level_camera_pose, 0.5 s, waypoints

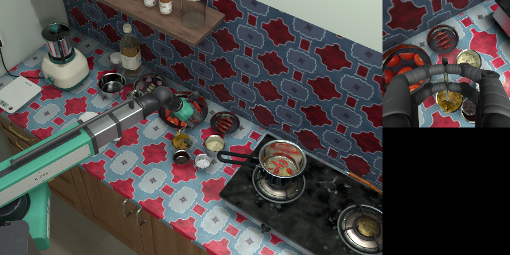R 19 1533 1296, 50 82 28, 45 2 -89, 0, tips 18 -8 129, 18 6 129, -18 9 130, -18 -8 131. Camera 2481, 0 78 63, 100 0 0
R505883574550582528545502411000t500500500i500500500m500500500r500500500

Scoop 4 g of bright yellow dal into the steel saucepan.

R505869574548583527545502411000i500499500m500496498r500505497
